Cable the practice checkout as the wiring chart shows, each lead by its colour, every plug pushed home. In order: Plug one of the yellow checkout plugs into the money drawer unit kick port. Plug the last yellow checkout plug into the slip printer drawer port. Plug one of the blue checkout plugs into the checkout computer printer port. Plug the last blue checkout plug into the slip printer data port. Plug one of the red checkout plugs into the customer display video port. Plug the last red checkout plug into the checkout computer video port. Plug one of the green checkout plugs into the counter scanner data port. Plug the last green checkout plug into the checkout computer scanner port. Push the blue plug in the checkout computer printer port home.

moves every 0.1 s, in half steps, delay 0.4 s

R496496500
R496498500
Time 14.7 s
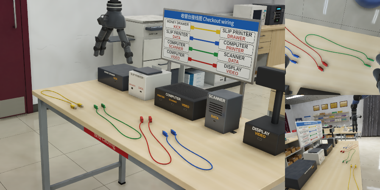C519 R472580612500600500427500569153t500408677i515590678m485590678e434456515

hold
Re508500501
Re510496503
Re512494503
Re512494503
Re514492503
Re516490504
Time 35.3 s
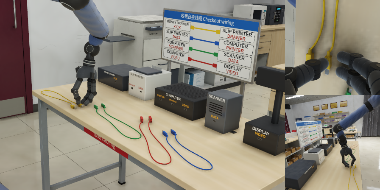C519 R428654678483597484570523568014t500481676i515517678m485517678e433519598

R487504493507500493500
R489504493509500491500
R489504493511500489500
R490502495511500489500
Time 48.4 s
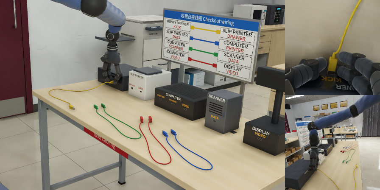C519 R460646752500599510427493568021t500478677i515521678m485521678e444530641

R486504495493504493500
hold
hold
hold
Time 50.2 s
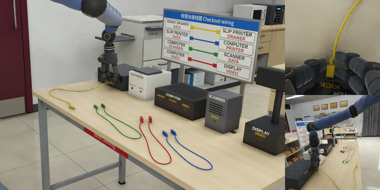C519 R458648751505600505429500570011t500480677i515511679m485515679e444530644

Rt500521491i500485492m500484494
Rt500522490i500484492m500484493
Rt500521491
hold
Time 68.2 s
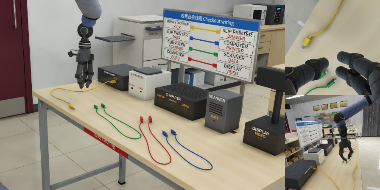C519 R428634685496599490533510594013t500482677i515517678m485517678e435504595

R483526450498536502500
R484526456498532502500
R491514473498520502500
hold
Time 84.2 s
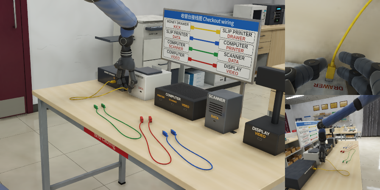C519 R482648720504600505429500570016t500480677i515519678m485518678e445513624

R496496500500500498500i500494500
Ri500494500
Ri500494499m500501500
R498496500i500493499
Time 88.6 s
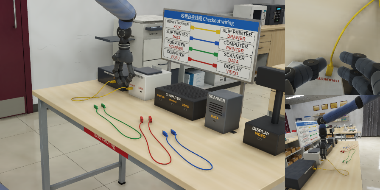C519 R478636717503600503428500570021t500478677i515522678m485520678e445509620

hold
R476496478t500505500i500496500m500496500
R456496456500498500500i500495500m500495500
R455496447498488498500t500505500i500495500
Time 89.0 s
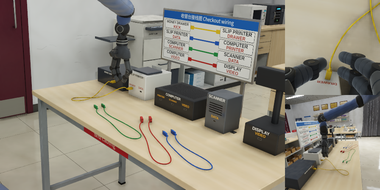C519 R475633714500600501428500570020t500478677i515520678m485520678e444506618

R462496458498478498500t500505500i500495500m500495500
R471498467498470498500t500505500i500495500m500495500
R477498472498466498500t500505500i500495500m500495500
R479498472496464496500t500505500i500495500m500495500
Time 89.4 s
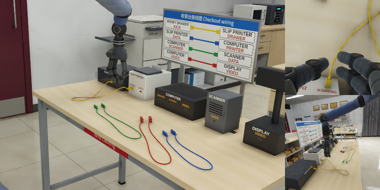C519 R470633708500600500427500569012t500482677i515517678m485517678e443506613

R479498470496464496500t500505500i500495500m500495500
R479496468498466496500t500503499i500497499m500497499
R483496466498466496500t500513494i500490496m500490496
R485498466498464496500t500522488i500482492m500482492
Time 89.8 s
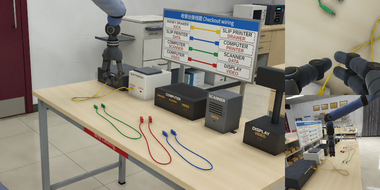C519 R464633701502600499414503551001t500488677i515511678m485512678e440504606

R487500467498464496500t500528483i500478489m500478489
R485504468500466496500t500521488i500483492m500483492
R485506468500466496500t500513493i500490495m500490495e485488470
R485510470500466496500t500507496i500494497m500495497
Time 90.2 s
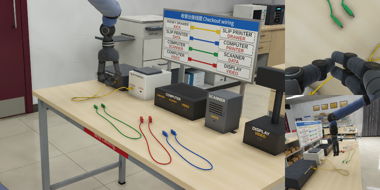C519 R461633694506600498404506527000t500494675i515506677m485506677e438503600

R485512472500464496500t500502498i500498499m500499499
R483514472500464496500t500498501i500502501m500502501
R482514474500466496500t500498501i500502501m500502501
R484516474500466496500m500502501
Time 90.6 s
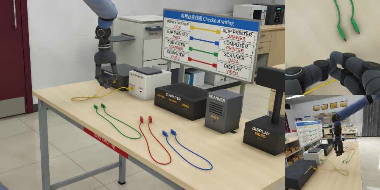C519 R459634688509600500400509501000t500496674i515505677m485505676e435500593

R482518474502466496500t500499500
R482518474503466494500
R484516476503468494500
R489510487502478498500
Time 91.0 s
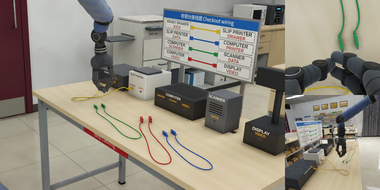C519 R456638682511599502404512475000t500494675i515506677m485506677e431499587

Rm500499500
hold
Rt500501500
R496500498502500496500
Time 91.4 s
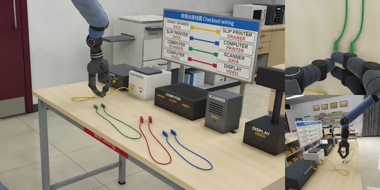C519 R453642677513599506413515453000t500493675i515506678m485507677e428498581

R495522489507502487500i500499500
R494542481512504479500
R494544483512504481500
R495534487507502489500t500502500
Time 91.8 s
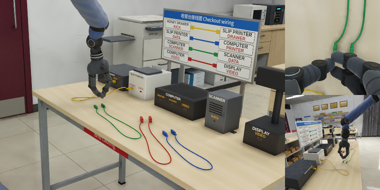C519 R453643677513599507414515452000t500493675i515507678m485507678e427498580

R496520496
R496510500502500498500t500501500
R496508500t500504498i500496498m500496498
R496510500t500513494i500489495m500489495
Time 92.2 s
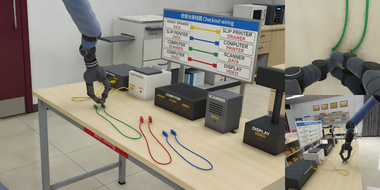C519 R453651674525596513415528455000t500493675i515506678m485507678e425498577

Rt500525485i500479489m500479489
Rt500527484i500478489m500478489
Ri500480489
Rm500480489
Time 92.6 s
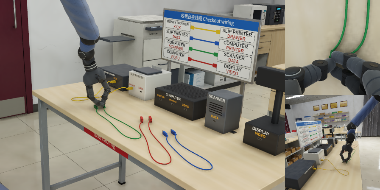C519 R453652674526595514416530455000t500494675i515506678m485507677e424499577

hold
R500506500
R504504502
R508504505
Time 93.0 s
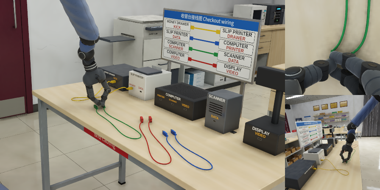C519 R453653674527595514416530455000t500497674i515504677m485504677e424499577

R510506505
R508508505t500522487i500482490m500482491
R506510505498500504500t500519490i500485493m500485493
R504510502493500511500t500516491i500488494m500488494
R502508502488500519500t500515492i500489495m500489495
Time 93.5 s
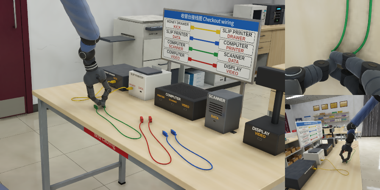C519 R454652675526595514416530455000t500497674i515504677m485504676e425499577

R506502505488500525500t500510496i500493497m500493497
R506504505485500527500t500513494i500491496m500491496e531514551
R506506505483500527500
R504508502486500525500t500512494i500492496m500492496
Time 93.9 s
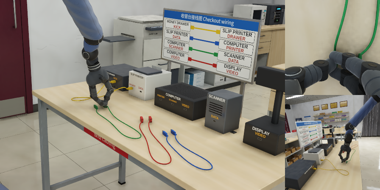C519 R456654675523597512415526455000t500496674i515504677m485504677e426500580

R502508502490502515500
Rt500513493i500490496m500490496
R496508498498500502500i500490496m500490496
Rt500508496i500494498m500494498
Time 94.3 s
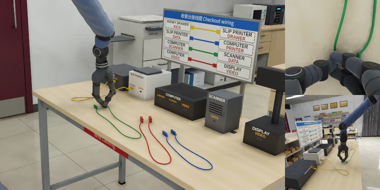C519 R457654676505600503412506453000t500496675i515504676m485504676e432502588

Rt500518490i500487494m500486494
R496506502t500520488i500485492m500485492
R495506510500506500500t500523486i500482491m500482491
R492504521500512500500
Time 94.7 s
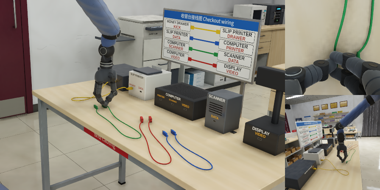C519 R457654676498600500412498453000t500496675i515504676m485504676e434504592

R489502531500516500500t500523486i500482491m500482491
R486502539500518500500t500524486i500481491m500481491
R486502541500520500500t500524485i500481490m500481490
R486502539500520500500i500481491
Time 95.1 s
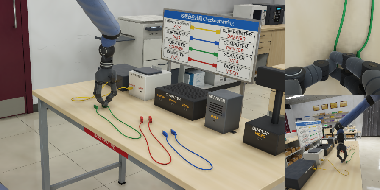C519 R457654677498600499411498454000t500497674i515503676m485504676e434504593

R487502535500518500500t500521488i500484492m500483491
R487500527500514500500
R492496515500508500500t500516490i500487493m500487493
Rt500511494i500491496m500491496
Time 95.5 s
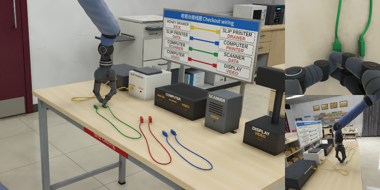C519 R456654684498600499406498466000t500497674i515503676m485504676e436506597

Rt500507495i500495497m500495497
Rt500504498i500498499m500497499
Rt500500499i500501500m500501500
R498494500t500496501i500503501m500503501
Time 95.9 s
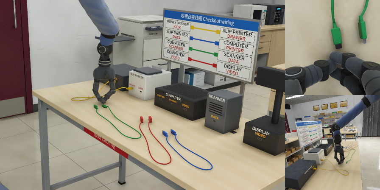C519 R454655690498600499403498476000t500497674i515504676m485504676e438508601

R498484500i500503501m500503501
R496472504i500503501
R493460513500500498500
R492456521e504486502
R491460527500500496500t500503498i500498499m500498499e505488507
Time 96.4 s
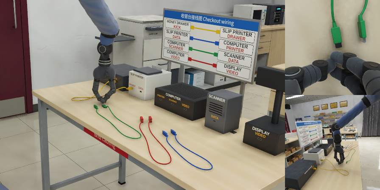C519 R454654690498600499403498476000t500494674i515505677m485506677e438508601

R490472525t500515493i500488495m500488495e505496509
R493486513t500525486i500480490m500480490e503500506
Rt500523486i500481490m500481490
Rt500516490i500486493m500486493
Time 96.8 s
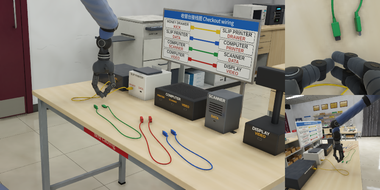C519 R453646693500600500403499476000t500492675i515508677m485508678e438506600

Rt500510494i500491496m500491496
R491496491502496498500t500504497i500496498m500496498
R477496468503484492500t500499500i500501500m500501500
R465496446505476488500t500495501i500504501m500504501
R460496434505472486500
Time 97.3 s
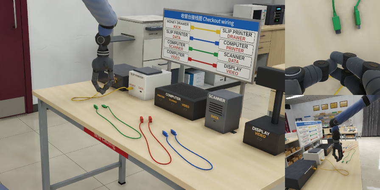C519 R452644695500600500403500476000t500497673i515505676m485505676e438505602

R462494436505470486500i500502501
R465496442507472489500t500503499i500498499m500498499
R474496457507480493500t500515493i500488495m500488495
R486496479502490496500t500525486i500479490m500479490
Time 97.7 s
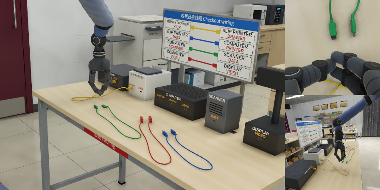C519 R449644689505600502406505466000t500494673i515506677m485506677e435503594

R496496496t500523486i500480490
Rt500516491i500486493m500486493
Rt500510495i500491496m500492496
Rt500505498i500496499m500496499
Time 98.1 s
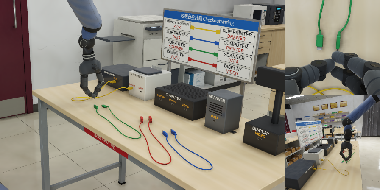C519 R442644678512599508415514449000t500494673i515506677m485507677e427498580

R496498498502500498500t500499500i500501500m500501500
R499508486505500492500t500496502i500504502m500504502
R501520470509502487500t500496501i500503501m500503501
R502528462512504483500
